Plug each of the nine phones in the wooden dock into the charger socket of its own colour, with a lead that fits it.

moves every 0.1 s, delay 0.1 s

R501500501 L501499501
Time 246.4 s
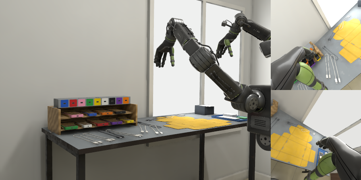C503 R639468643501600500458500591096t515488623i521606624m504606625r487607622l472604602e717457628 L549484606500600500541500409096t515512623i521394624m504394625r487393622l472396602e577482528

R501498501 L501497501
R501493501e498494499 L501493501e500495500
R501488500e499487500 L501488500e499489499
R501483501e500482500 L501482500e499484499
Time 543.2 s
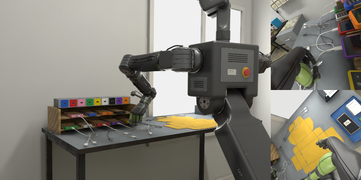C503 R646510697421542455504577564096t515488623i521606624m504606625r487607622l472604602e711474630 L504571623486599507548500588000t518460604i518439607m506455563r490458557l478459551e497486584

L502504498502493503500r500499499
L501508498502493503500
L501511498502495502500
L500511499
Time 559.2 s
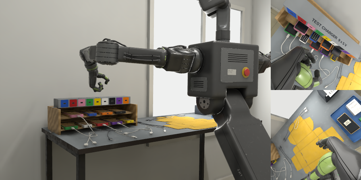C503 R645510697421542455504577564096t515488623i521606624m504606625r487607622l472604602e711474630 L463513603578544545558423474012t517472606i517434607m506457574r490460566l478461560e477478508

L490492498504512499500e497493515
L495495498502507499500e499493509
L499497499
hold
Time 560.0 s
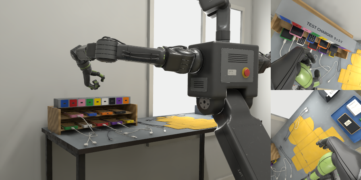C503 R642509698422542453502576565096t515488623i521606624m504606625r487607622l472604602e710475634 L460511600582541539554423466012t517472606i517434607m506457574r490460566l478461560e478476510

B509479544
B508481539
B504488523
hold
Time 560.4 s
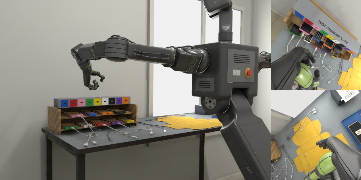C503 R632511709428541445495577564096t515488623i521606624m504606625r487607622l472604602e705475649 L461511592577542548558423473012t517472606i517434607m506457574r490460566l478461560e487476503

L498500494501500500500
hold
hold
hold
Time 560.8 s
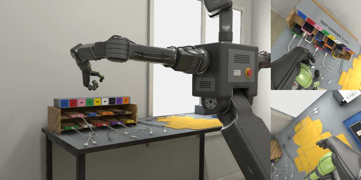C503 R631509707428542445495576564096t515488623i521606624m504606625r487607622l472604602e705475651 L460511589577541549558423472012t517472606i517434607m506457574r490460566l478461560e488476502

hold
hold
hold
hold
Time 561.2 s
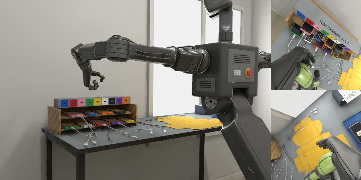C503 R631510708428542445495577564096t515488623i521606624m504606625r487607622l472604602e705475651 L461511591577541548558423473012t517472606i517434607m506457574r490460566l478461560e488476502

hold
Rm500499500
Ri498500500m500485500r500492501l500499501
Ri496500500m500453485r500462496l502480507
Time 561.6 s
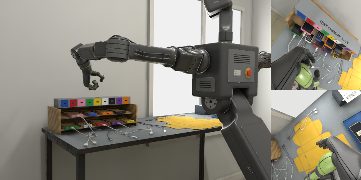C503 R631510708428542445495576564096t515488623i521606624m504605625r487606622l472604602e705475651 L460511590577541548558423473012t517472606i517434607m506457574r490460566l478461560e488476502

Ri495500500m501445465r502437471l505448498
Rm502459453r502447450l507438471
Ri498500500m502483465r502475452l505459452
Rr501496473l502487464
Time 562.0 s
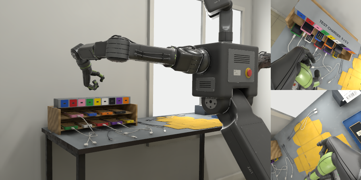C503 R631510708428542445495577564072t515488623i516604624m505546584r489541583l478542588e705475651 L461511590577541548558423473012t517472606i517434607m506457574r490460566l478461560e488476502

Rm501499495l500500483
hold
R497502495501498500500t500511501i500489501m500500499r500500499l500501497
R490506488503494499500
